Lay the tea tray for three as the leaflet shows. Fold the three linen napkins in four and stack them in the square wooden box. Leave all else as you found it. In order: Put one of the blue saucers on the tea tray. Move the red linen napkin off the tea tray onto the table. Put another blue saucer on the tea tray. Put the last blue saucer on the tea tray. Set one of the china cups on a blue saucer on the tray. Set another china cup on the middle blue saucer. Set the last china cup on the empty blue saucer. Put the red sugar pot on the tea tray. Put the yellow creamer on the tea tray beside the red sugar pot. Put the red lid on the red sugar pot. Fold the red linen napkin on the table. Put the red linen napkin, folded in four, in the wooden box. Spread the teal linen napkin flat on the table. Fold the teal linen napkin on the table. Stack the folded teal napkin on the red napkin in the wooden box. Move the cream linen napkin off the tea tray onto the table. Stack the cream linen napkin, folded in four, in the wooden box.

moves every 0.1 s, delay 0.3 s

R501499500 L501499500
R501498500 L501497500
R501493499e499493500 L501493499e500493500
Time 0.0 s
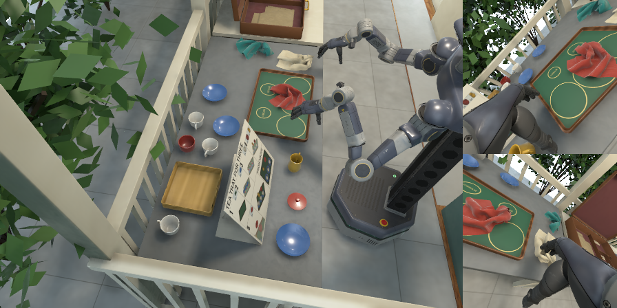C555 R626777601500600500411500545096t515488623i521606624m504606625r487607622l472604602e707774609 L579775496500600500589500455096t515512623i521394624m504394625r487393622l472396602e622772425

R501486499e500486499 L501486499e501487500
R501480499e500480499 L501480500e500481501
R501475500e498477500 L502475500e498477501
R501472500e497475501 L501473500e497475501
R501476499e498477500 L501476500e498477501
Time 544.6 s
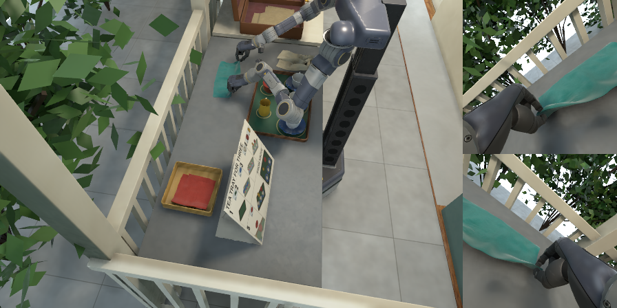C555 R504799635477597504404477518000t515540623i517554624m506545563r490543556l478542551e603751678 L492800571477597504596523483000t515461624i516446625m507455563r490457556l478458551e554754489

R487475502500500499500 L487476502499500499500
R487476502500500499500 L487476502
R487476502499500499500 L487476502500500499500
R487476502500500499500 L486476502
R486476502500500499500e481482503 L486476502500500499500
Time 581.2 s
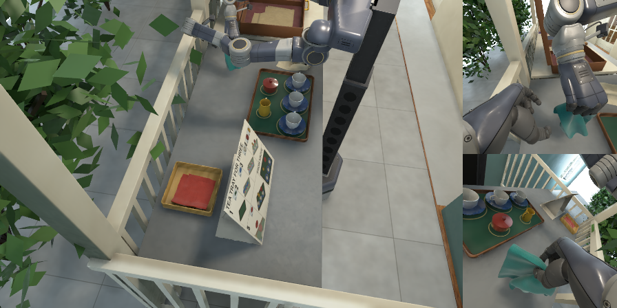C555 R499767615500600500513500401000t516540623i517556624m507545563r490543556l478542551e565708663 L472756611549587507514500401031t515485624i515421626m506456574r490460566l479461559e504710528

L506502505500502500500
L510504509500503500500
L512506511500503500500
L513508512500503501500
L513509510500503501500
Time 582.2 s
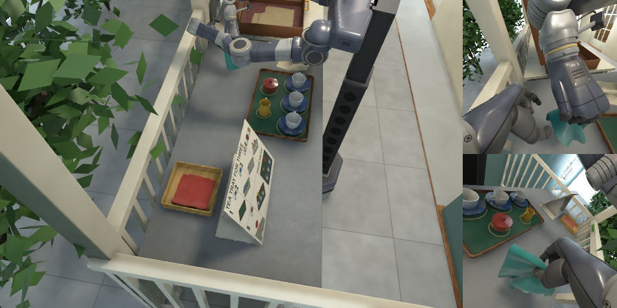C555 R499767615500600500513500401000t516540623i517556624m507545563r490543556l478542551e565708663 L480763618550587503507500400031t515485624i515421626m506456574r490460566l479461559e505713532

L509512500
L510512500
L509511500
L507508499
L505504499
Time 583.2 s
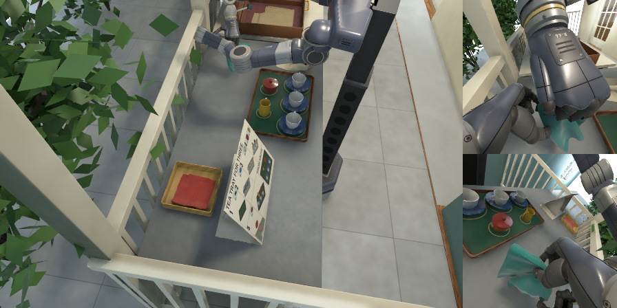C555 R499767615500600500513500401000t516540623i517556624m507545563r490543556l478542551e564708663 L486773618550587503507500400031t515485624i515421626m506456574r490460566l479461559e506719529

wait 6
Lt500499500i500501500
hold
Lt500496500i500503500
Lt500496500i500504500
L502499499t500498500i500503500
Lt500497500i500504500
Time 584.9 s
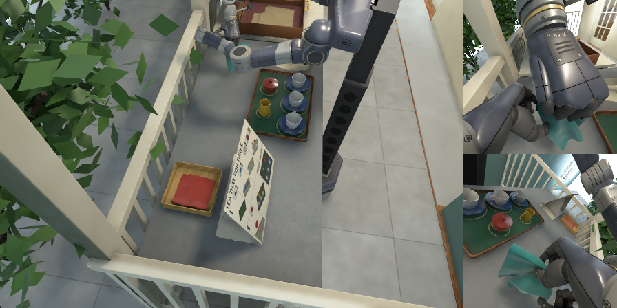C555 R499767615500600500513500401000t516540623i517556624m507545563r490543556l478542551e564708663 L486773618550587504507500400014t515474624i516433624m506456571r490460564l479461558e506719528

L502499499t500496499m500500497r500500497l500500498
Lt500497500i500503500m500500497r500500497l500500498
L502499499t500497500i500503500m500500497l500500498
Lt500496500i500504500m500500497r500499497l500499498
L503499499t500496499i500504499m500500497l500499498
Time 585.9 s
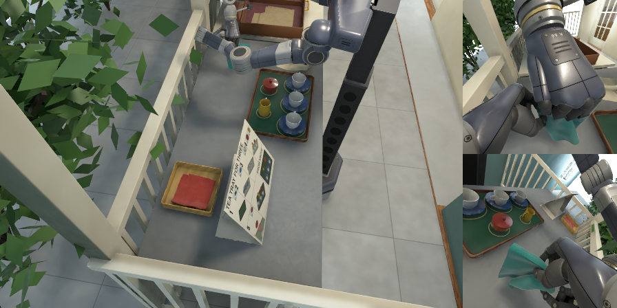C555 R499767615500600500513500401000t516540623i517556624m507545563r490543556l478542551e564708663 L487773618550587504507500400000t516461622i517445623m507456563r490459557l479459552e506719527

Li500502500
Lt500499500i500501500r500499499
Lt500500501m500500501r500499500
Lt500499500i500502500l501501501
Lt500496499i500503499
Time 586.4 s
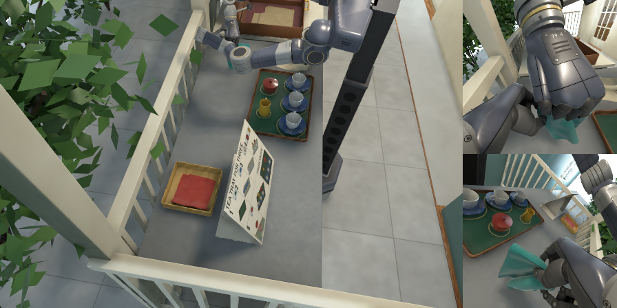C555 R499767615500600500513500401000t516540623i517556624m507545563r490543556l478542551e564708663 L487773618550587504507500400000t516462622i517445623m507455562r490458556l478458551e506719527

Li500504499
Lt500495499
Li501504499l500499499
Li501505499
Lm500500499
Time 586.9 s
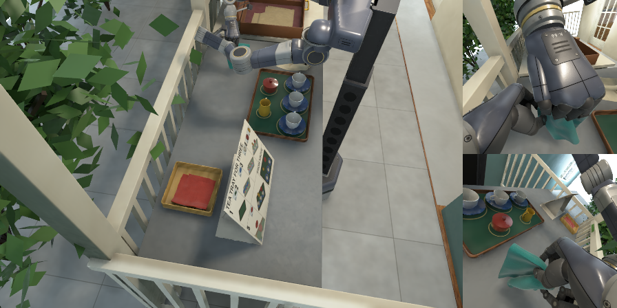C555 R499767615500600500513500401000t516540623i517556624m507545563r490543556l478542551e564708663 L487773618550587504507500400000t516461623i516445624m507455563r490457556l479459552e506719527

Lt500494498
Li500506498
hold
Li501506498
L501499499
L501498498
L500496497500500499500
L499494496500499499500
L498493496
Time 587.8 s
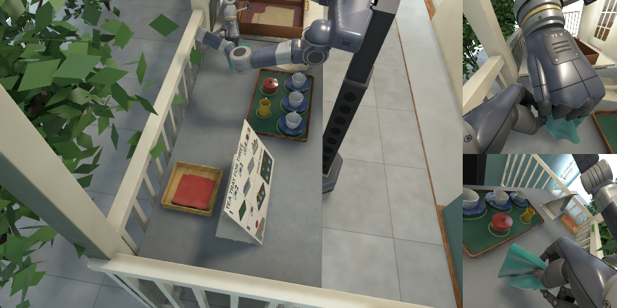C555 R499767615500600500513500401000t516540623i517556624m507545563r490543556l478542551e564708663 L487773618550587504507500400000t516461623i517446624m507455562r490457556l478458551e506719527

L498493496500499499500
L498493496
L499493496500499499500
L499494496501499499500
L499494496501499499500
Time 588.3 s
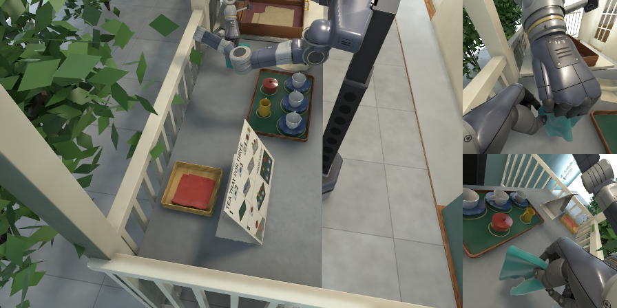C555 R499767615500600500513500401000t516540623i517556624m507545563r490543556l478542551e564708663 L485770616551586504508500400000t516461623i517446624m507455562r490457556l478458551e505718526

L500496497
L500497499
L501498499
hold
hold
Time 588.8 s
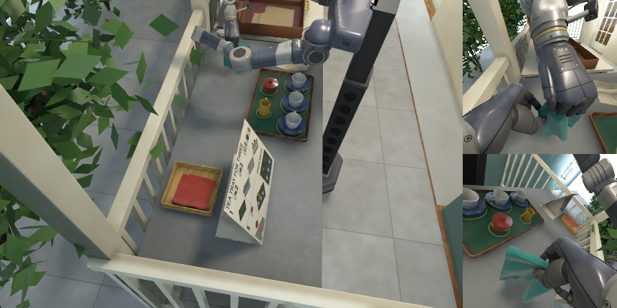C555 R499767615500600500513500401000t516540623i517556624m507545563r490543556l478542551e564708663 L484767614552585506510501400000t516461623i517446624m507455562r490457556l478458551e505717525

hold
hold
hold
hold
hold
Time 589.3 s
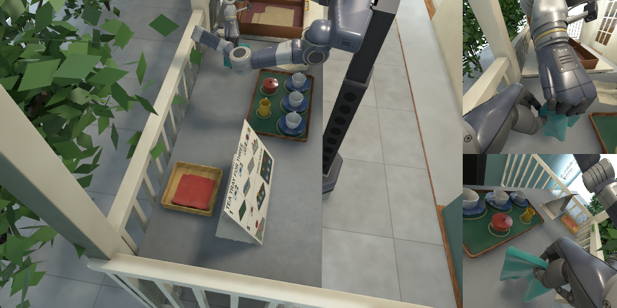C555 R499767615500600500513500401000t516540623i517556624m507545563r490543556l478542551e564708663 L484767614552585506510501400000t516461623i517446624m507455562r490457556l478458551e505717524

Rt500503499i500496499
Rt500501500i500498500
Rt500500501i500499500m500500501r500500501l500499501
Ri500500501m500500503r500499502
R502499500t500499500m500500504l501499502
R503500500t500501500r500499503l501499502
R505500500m500499503l501499503
R507500500t500501500m500499503r500499502
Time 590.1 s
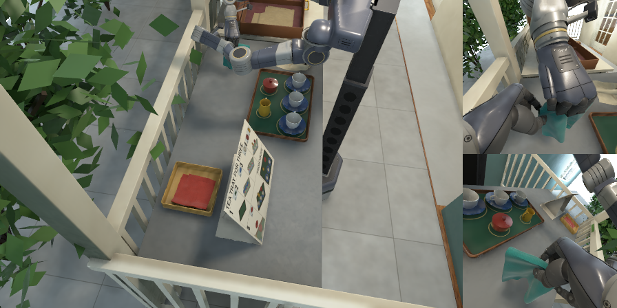C555 R499767615500600500513500401000t515540624i516556625m507544565r490542558l478541552e565708663 L484767614552585506510501400000t516461623i517446624m507455562r490457556l478458551e505717524

R507499501r500500502
R507499501l500500501
R506500501m500500501l500500501 L501499500
R504500500r500499501
Rm500500501
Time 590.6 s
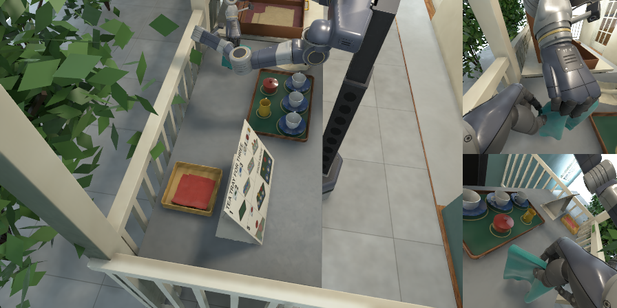C555 R501767615500600500513500401000t515540624i516556625m507543569r490541561l479540556e567708666 L484767614552585506510501400000t516461623i517446624m507455562r490457556l478458551e505717524

hold
hold
R502499500l500500501
hold
Rr500500501
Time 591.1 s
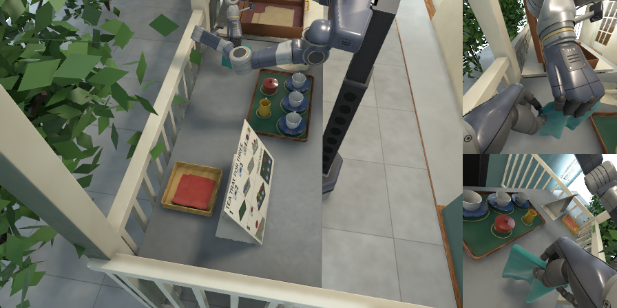C555 R502767615500600500513500401000t515540624i516556625m507543570r490540562l479540556e567708666 L484767614552585506510501400000t516461623i517446624m507455562r490457556l478458551e505717525

hold
Rm500500501
hold
hold
R502500500
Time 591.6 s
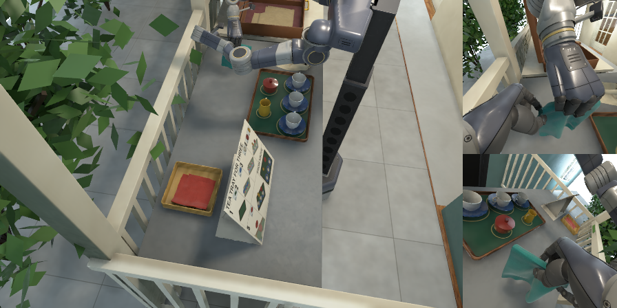C555 R502767615500600500513500401000t515540624i516556625m507543571r490540563l478540557e567708666 L484767614552585506510501400000t516461623i517446624m507455562r490457556l478458551e505717525

R503500500
R504499500
R506499500
R506499500
R506500501
R506500501
R506499500
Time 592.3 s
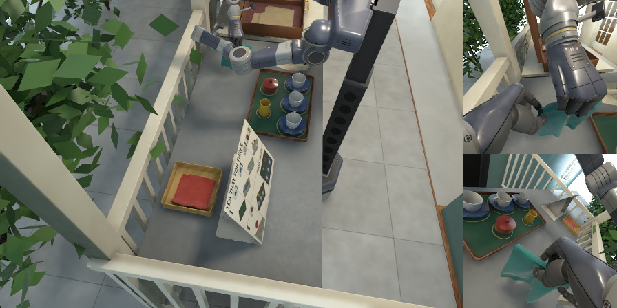C555 R504767616500600500513500401000t515540624i516556625m507543571r490540563l478540557e568708668 L484767614552585506510501400000t516461623i517446624m507455562r490457556l478458551e505717525

R505499500
R504499500
R503499500
hold
hold
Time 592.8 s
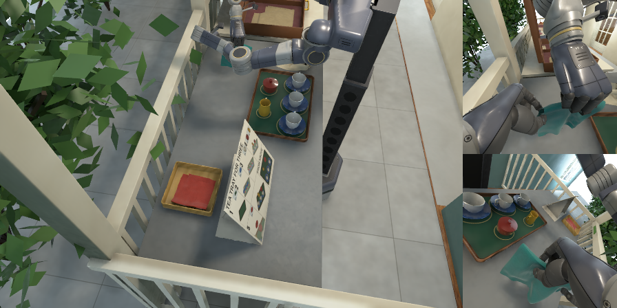C555 R506767616500600500513500401000t515540624i516556625m507543571r490540563l478540557e570708669 L484767614552585506510501400000t515461623i517446624m507455562r490457556l478458551e505717525

hold
hold
hold
hold
hold
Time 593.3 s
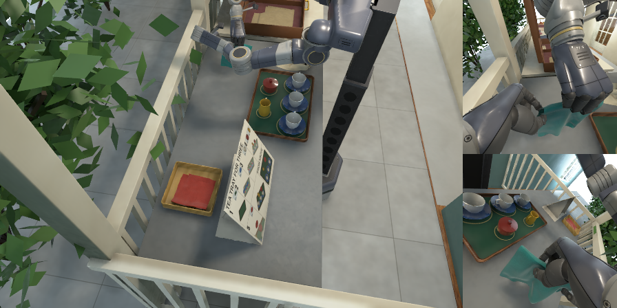C555 R506767616500600500513500401000t515540624i516556625m507543571r490540563l478540557e570708670 L484767614552585506510500400000t515461623i517446624m507455562r490457556l478458551e505717525

hold
hold
hold
hold
hold
R503500500
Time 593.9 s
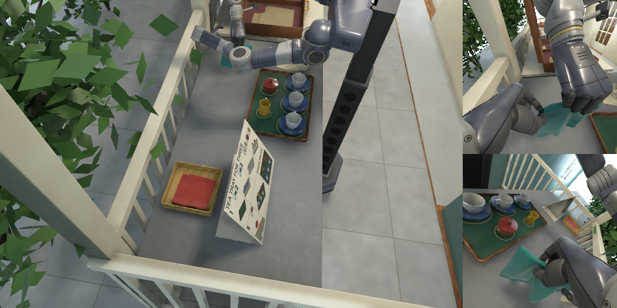C555 R506767616500600500513500401000t515540624i516556625m507543571r490540563l478540557e570708670 L484767614552585506510501400000t515461623i517446624m507455562r490457556l478458551e505717525

R504499500
R505499500
R506498500
R506498501
R506499501
R507499500
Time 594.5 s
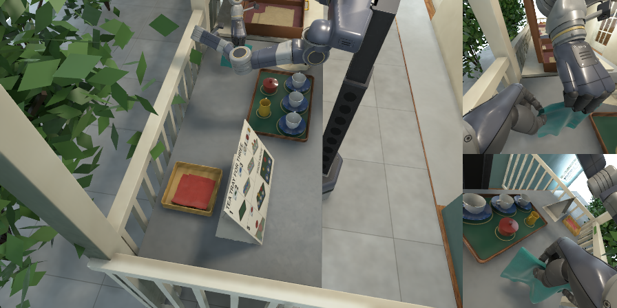C555 R508767616500600500513500401000t515540624i516556625m507543571r490540563l478540557e571708671 L484767614552585506510501400000t515461623i517446624m507455562r490457556l478458551e505717525

R506499500
R505499500
R504499501e499497500
hold
hold
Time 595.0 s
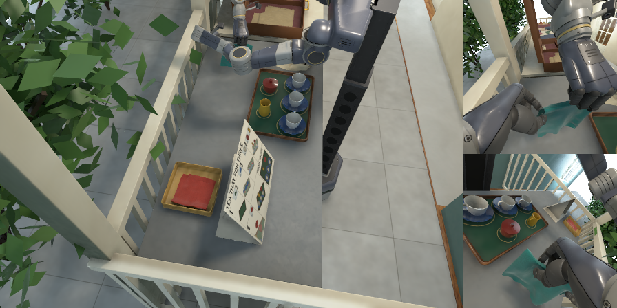C555 R510767616500600500513500401000t515540624i516556625m507543571r490540563l478540557e573708673 L484767614552585506510500400000t515461623i517446624m507455562r490457556l478458551e505717525

R502499499
hold
hold
hold
hold
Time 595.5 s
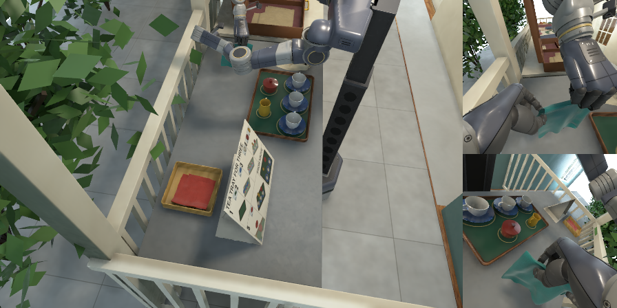C555 R511766617500600500513500401000t515540624i516556625m507543571r490540563l478540557e574707673 L484767614552585506510500400000t515461623i517446624m507455562r490457556l478458551e505717525

hold
hold
hold
hold
hold
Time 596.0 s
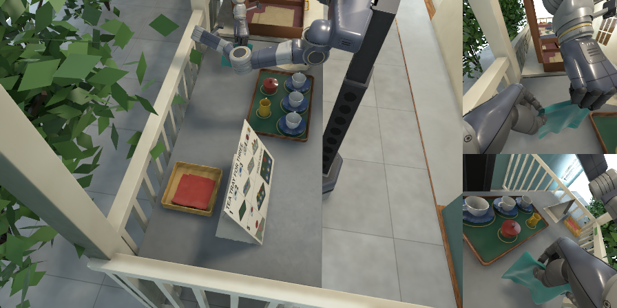C555 R511766617500600500513500401000t515540624i516556625m507543571r490540563l478540557e574707673 L484767614552585506510500400000t515461623i517446624m507455562r490457556l478458551e505717525

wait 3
Rt500502500i500498499
Rt501506498i501494498m500500498r500501498l501500499
Rt501508497i501492497m500500497r500500497l501501498
hold
Rm500500497r500500497l500500498
Rm500500497l500500498
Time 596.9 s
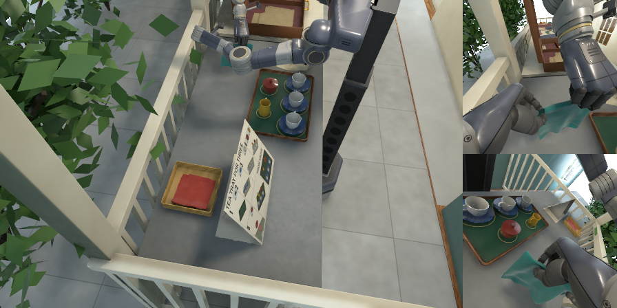C555 R511766617500600500513500401000t515540623i516556625m507544569r490541561l479540556e574707673 L484767614552585506510500400000t515461623i517446624m507455562r490457556l478458551e505717525

Rm500500497r500500497l500500498
Rm500500497r499501497l500501498
Rl500501498
Rm500501498l500501498
R501500499r500501499
Rr500502499
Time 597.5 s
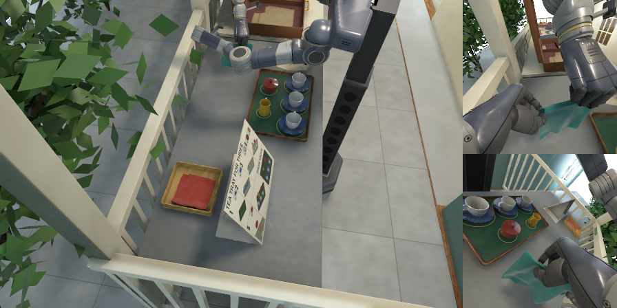C555 R511766617500600500513500401000t515540623i516555625m507544565r490541557l478541553e574707673 L484767614552585506510500400000t515461623i517446624m507455562r490457556l478458551e505717525

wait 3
R501499501 L501499501500500501500
R500499502501501500500 L500499503500501503500
R499499503501503499500 L500498507500503505500
R498499504500505499500 L499498510500504507500e500492512
R497499505500505500500 L498498512500504508500
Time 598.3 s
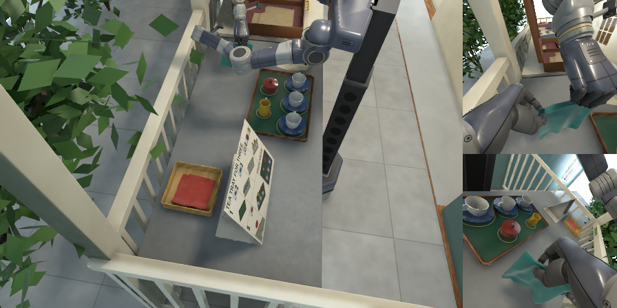C555 R510766617500600500512500401000t515540623i516555625m507545563r490543556l478542551e573707673 L484767615551586505509501400000t515461623i517446624m507455562r490457556l478458551e505717525

R496499506500505500500 L498498512501504508500
R496499506501505500500 L499498512501504509500
R497499505501506500500 L498498512501504509500
R497498505500506500500 L499498512500505509500
R496498506500505499500 L499498512500504509500
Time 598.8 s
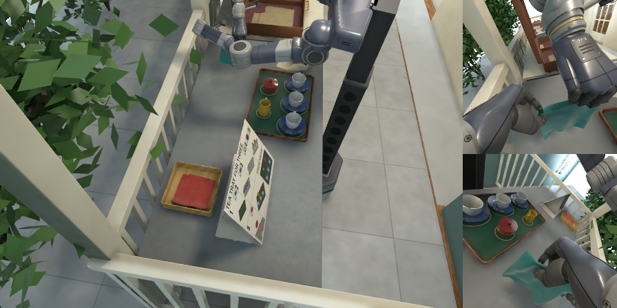C555 R508766620501600501502501400000t515540623i516555625m507545563r490543556l478542551e574707673 L481767622536593503500503400000t515461623i517446624m507455562r490457556l478458551e505714531

R496499506501505499500 L499498512501504509500
R496499505501505500500 L499498511501505509500
R496499505500505500500 L499498511501505509500
R495499505500505500500e499498499 L499499511501504509500
R496499505501505500500e498495499 L499499512501504509500
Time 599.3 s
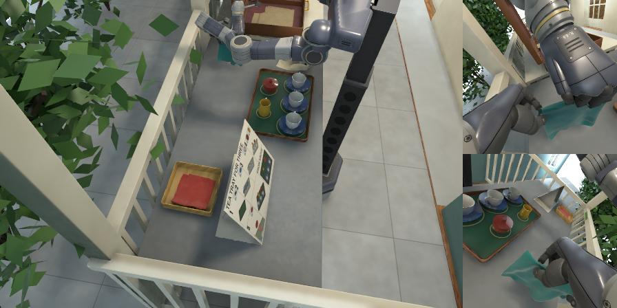C555 R506766623502600501493502400000t515540623i516555625m507545563r490543556l478542551e575707674 L480766628522597501492503400000t516461623i517446624m507455562r490457556l478458551e506711537

R496499505501505499500 L499498511500504509500
R496499505500505499500 L500498511500504508500e503494514
R496499505500505500500 L499498510501504508500
R498499503501504500500 L500499507501503506500
R499499502 L500500503500502504500
